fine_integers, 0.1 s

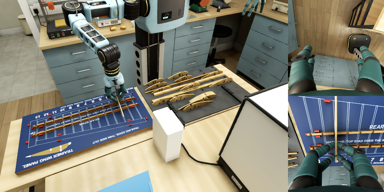R 329 -487 932, 0 0 -100, -23 -97 0, 0, tips 19 -7 130, 19 7 130, -19 7 130, -19 -8 130. L 303 505 1111, 0 0 -100, 0 -100 0, 112, tips 19 66 131, 19 -66 131, -19 -66 131, -19 66 131. Base. Camera 931 -715 1482, -64 40 -66, 55 83 -3
32909,-48712,93194,-31181,3577,-45,0,1858,-733,12974,1857,734,13006,-1857,694,13024,-1857,-774,12994,30304,50535,111088,31406,-2,-31,11170,1857,6611,13103,1857,-6615,13100,-1857,-6615,13100,-1857,6615,13100,0,0,0

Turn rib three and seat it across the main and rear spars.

33101,-48719,92853,-31246,2967,-31,0,1858,329,12498,1857,-935,12127,-1857,-976,12144,-1857,894,12115,30315,50527,111089,31410,-1,-35,11170,1857,6612,13103,1857,-6616,13100,-1857,-6616,13100,-1857,6616,13100,-16,-17,-2
